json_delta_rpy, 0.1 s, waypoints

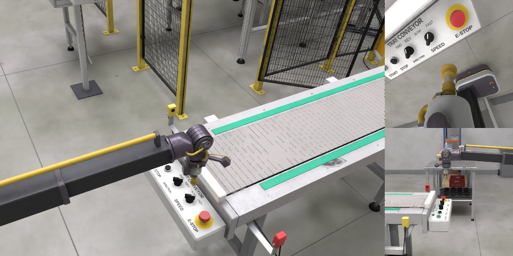R 124 1024 918, 0 0 -100, 95 -31 0, 40. Camera 812 526 1885, -62 43 -66, 51 86 8

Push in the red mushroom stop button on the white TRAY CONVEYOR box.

{"arm": {"position": {"x": 18.5, "y": 11.8, "z": -29.4}, "rotation": {"roll": 0.0, "pitch": 0.1, "yaw": -0.1}}}
